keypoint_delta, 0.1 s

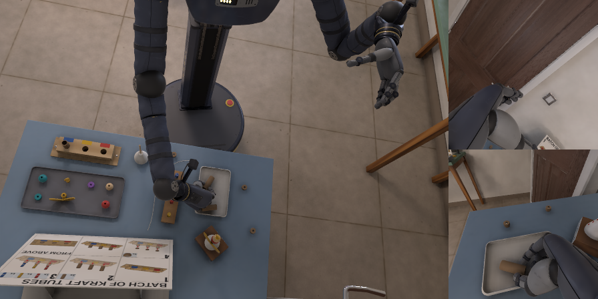R 136 1173 335, 22 81 54, 82 15 -56, 6, tips 15 32 124, 15 62 125, 6 44 73, -10 40 64, -21 40 58. L 459 659 466, -79 12 -60, -61 -5 79, 96, tips 15 12 123, 21 -106 124, 4 -106 125, -13 -107 122, -28 -104 102. Camera 1194, 16 92 37, 99 -17 0

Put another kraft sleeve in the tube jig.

R499479502504502494494501500t500504500i500497499m500500497r500500497l500500498 L500500500
